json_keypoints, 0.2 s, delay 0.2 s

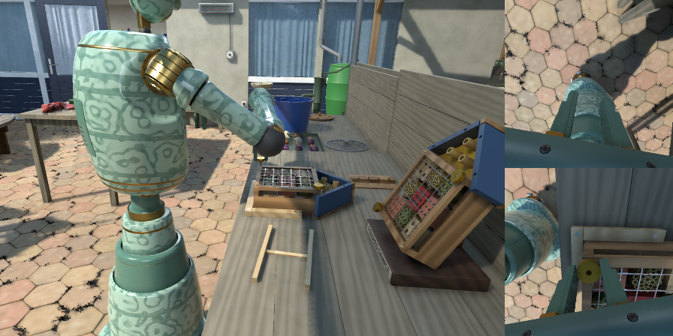R 408 -105 125, 0 -1 -100, 94 -34 1, 29. L 343 330 161, 0 -1 -100, 54 -84 1, 29. Base. Camera -208 -1124 514, 47 82 -34, 87 -49 1
{"right": {"points": [408.1, -103.5, 244.8, 385.3, -96.4, 124.6, 431.3, -112.9, 124.9]}, "left": {"points": [343.7, 331.0, 281.4, 356.6, 309.3, 161.6, 330.2, 350.8, 161.3]}, "base": [0.0, 0.0, 0.000]}

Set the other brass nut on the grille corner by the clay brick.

{"right": {"points": [407.4, -103.8, 234.0, 389.5, -98.3, 113.9, 426.1, -111.4, 114.2]}, "left": {"points": [343.6, 330.8, 281.5, 356.5, 309.2, 161.6, 330.2, 350.7, 161.4]}, "base": [0.1, 0.1, 0.000]}
